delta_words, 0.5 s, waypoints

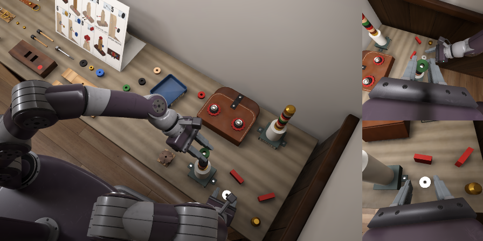R 113 1053 169, 32 73 60, 89 -1 -46, 55. L 36 831 263, 63 69 -35, -49 1 -87, 30. Base. Camera 1104, -4 91 41, 100 4 0

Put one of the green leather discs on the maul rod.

R right 0 L down 8 close 29 B500500500
